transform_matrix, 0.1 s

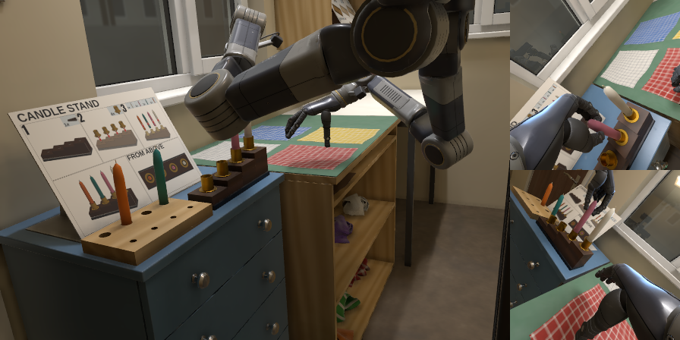R 437 -331 841, 27 14 -95, 84 45 31, 96, tips 15 -12 123, 21 106 124, 4 106 125, -13 107 122, -28 104 102. L 551 -110 958, 3 -1 -100, -91 42 -3, 14, tips 16 -33 125, 24 -63 126, 6 -60 126, -10 -43 56, -22 -42 51. Base. Camera -28 791 1121, 48 -83 -29, -87 -48 -8
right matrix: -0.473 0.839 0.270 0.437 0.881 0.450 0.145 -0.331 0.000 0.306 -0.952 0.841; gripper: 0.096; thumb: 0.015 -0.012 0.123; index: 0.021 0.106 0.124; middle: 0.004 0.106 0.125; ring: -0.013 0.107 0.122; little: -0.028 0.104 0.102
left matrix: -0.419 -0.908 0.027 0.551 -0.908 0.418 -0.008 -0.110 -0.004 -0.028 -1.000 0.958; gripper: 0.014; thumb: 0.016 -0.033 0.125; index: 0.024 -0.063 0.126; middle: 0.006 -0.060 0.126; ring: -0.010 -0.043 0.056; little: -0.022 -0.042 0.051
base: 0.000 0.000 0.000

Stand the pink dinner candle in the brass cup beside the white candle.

right matrix: -0.473 0.839 0.269 0.437 0.881 0.450 0.144 -0.331 -0.001 0.305 -0.952 0.842
left matrix: -0.418 -0.908 0.023 0.551 -0.908 0.418 -0.006 -0.110 -0.004 -0.023 -1.000 0.957; gripper: 0.018; thumb: 0.016 -0.031 0.125; index: 0.024 -0.066 0.126; middle: 0.006 -0.063 0.126; ring: -0.010 -0.044 0.055; little: -0.021 -0.041 0.051
